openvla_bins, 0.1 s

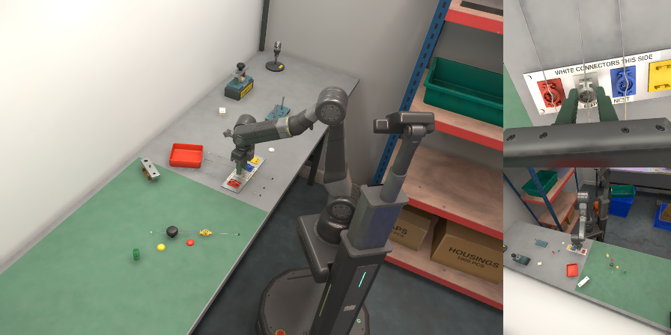R -43 8 1792, -9 75 66, 53 -53 67, 26. Base. Camera 1228, 8 -75 -66

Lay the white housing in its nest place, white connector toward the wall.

128 129 129 128 124 124 0 128 128 128
